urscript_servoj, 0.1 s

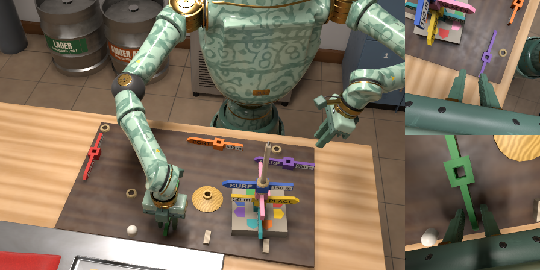R joints 81 40 -81 62 -130 96 8, 604 -338 807, 1 0 -100, 24 97 0, 29. L joints 93 38 -76 104 128 -101 -2, 483 94 980, -5 -34 -94, -99 15 0, 24. Torso joints 272. Base. Camera 1270 -294 1890, -67 6 -74, 9 100 -1
servoj([1.4172, 0.6938, -1.4167, 1.0857, -2.2750, 1.6678, 0.1319]) # right
rq_move(187) # right
servoj([1.6174, 0.6579, -1.3194, 1.8145, 2.2402, -1.7570, -0.0306]) # left
rq_move(200) # left
set_torso([0.272])
set_base([0.000, 0.000, 0.0000])

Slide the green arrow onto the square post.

servoj([1.4161, 0.6971, -1.4156, 1.0912, -2.2763, 1.6656, 0.1356]) # right
rq_move(255) # right
set_base([0.000, 0.000, -0.0001])
